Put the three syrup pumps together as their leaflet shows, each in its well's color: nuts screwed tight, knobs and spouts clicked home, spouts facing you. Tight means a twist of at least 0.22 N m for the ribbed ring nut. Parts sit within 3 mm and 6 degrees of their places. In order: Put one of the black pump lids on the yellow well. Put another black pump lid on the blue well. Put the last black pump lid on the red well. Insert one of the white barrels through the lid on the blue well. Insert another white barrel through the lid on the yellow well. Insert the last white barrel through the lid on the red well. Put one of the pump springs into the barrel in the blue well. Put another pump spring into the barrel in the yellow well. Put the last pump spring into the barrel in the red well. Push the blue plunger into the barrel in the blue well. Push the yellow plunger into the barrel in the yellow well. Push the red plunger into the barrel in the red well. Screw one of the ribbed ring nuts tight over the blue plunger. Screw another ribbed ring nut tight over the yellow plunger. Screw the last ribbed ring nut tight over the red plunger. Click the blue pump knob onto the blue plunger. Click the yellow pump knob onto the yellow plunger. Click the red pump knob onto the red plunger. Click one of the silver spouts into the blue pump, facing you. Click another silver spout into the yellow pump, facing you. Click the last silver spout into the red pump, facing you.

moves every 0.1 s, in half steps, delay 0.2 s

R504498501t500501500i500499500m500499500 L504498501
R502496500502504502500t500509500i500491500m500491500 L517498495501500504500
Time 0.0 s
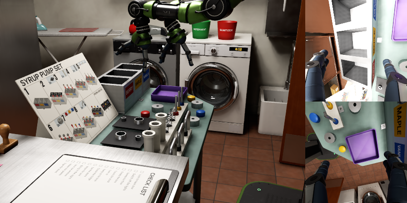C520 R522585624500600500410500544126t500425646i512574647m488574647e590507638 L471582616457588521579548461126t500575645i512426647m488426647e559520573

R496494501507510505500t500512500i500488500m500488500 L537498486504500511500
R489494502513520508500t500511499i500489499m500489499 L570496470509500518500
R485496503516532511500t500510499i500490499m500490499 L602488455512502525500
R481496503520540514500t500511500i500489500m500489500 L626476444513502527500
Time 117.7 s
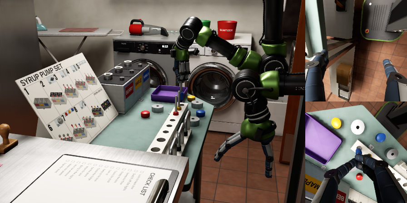C520 R524596592500600500547500412000t500496645i512506646m488505646e608575557 L560621455475597506593525475126t500575645i512426647m488426647e638545431

R413432596500512500500
R411434598502514500500
R411436598502516500500
R411438600502518500500
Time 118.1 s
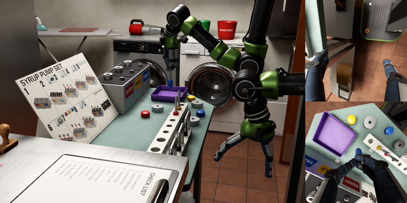C520 R512585605500600499543499410000t500496645i512506646m488505646e587575563 L560621455475597506593525475126t500575645i512426647m488426647e638545431

R411442600500520500500
R410448604502522500500
R410452606502520500500
R410458606502518500500
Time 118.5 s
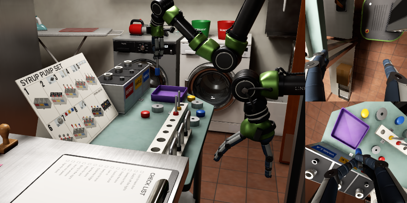C520 R497576620500600500534499406000t500496645i512506646m488505646e567569574 L560621455475597506593525475126t500575645i512426647m488426647e638545431

R409462607502516502500
R409468607502514502500
R409472607502512502500
R412478606502512502500
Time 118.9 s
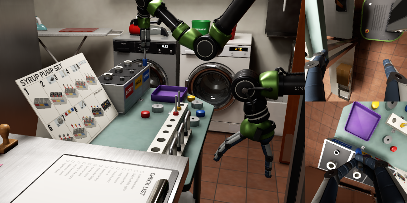C520 R483569637501600500524500403000t500496645i512506646m488505646e551559585 L560621455475597506593525475126t500575645i512426647m488426647e638545431

R415486600502510502500
R432500581502508502500
R451512556502506502500
R472514530
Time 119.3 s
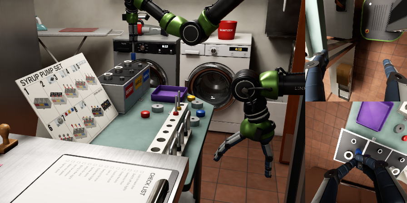C520 R469566653501600500518500402000t500496645i512506646m488505646e539545595 L560621455475597506593525475126t500575645i512426647m488426647e638545431

hold
hold
hold
hold
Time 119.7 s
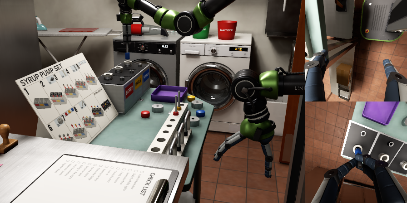C520 R462568661500600500515500401000t500496645i512506646m488505646e534538599 L560621455476597506593525475126t500575645i512426647m488426647e638545431

hold
hold
hold
R505496497
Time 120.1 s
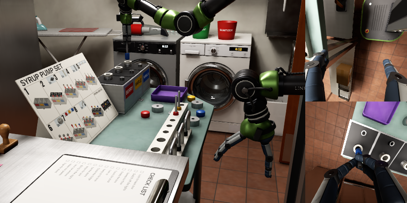C520 R462568661500600500515500401000t500496645i512506646m488505646e534538599 L560621455475597506593525475126t500575645i512426647m488426647e638545431

hold
hold
hold
hold
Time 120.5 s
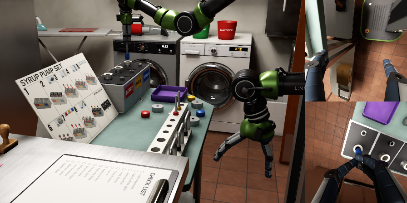C520 R462568661500600500515500401000t500496645i512506646m488505646e534539599 L560621455476597506593525475126t500575645i512426647m488426647e638545431

R502508500
R504516503498500500500
R504528501
R504534499
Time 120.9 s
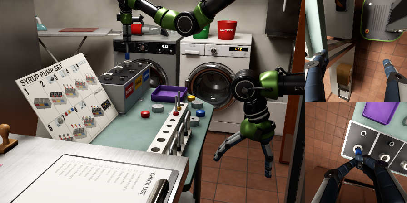C520 R462568661500600500515500401000t500496645i512506646m488505646e534539599 L560621455476597506593525475126t500575645i512426647m488426647e638545431

R503544494
R503554494502500500500
R503564494
R501566496
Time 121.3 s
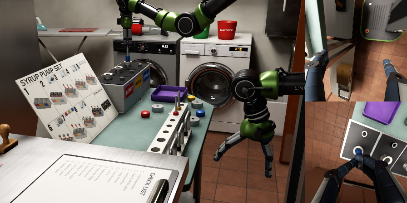C520 R462573661500600499515499401000t500496645i512505646m488504646e535540599 L560621455475597506593525475126t500575645i512426647m488426647e638545431

R500564498
R502558498
R502552498i500498500
R503546496
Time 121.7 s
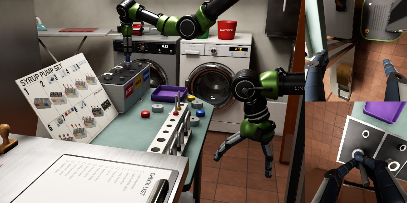C520 R462583661500600500515500401000t500496645i512505645m488504646e537542598 L560621455475597506593525475126t500575645i512426647m488426647e638545431

R502526498m500499500
R503506496
R503492496t500498500i500504501m500504501
R503486496t500488500i500513501m500513501
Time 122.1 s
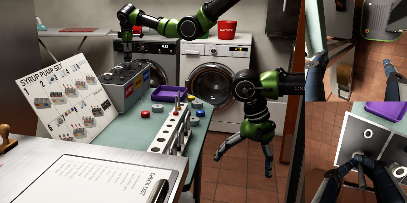C520 R462589661500600500515500401000t500496645i512503645m488503645e537543597 L560621455475597506593525475126t500575645i512426647m488426647e638545431

R502468498t500481500i500519501m500519501
R504446499t500482500i500518501m500519501
R502416498t500489500i500514500m500516500
R502398498t500496500i500506500m500508500
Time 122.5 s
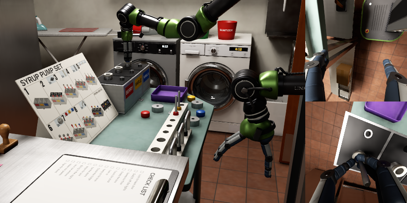C520 R462588661500600500515500401009t500486645i512513646m488511646e538543597 L560621455476597506594525475126t500575645i512426647m488426647e638545431

R502398498i500501500m500501500
R500414498
R502442498i500498500
hold
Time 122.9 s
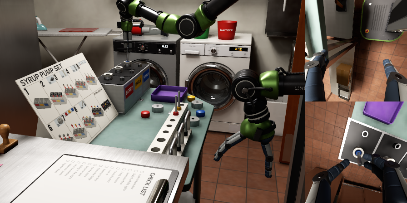C520 R462574660500600500515500401032t500476645i512525646m488525646e536541598 L560621455475597506593525475126t500575645i512426647m488426647e638545431

hold
hold
hold
hold
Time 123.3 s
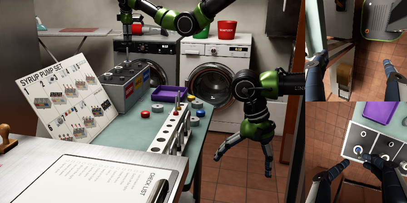C520 R463568660500600500515500401030t500476645i512523646m488524646e535539599 L560621455476597506593525475126t500575645i512426647m488426647e638545431

R503498482
R506500467
R507502452
R507508450
R505516462
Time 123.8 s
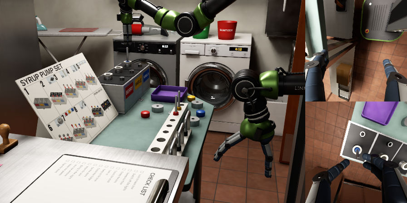C520 R463567659500600500515500401030t500476645i512523646m488523646e535540598 L560621455476597506593525475126t500575645i512426647m488426647e638545431

R504526478
R503530492498500500500
R502532498
R502532502
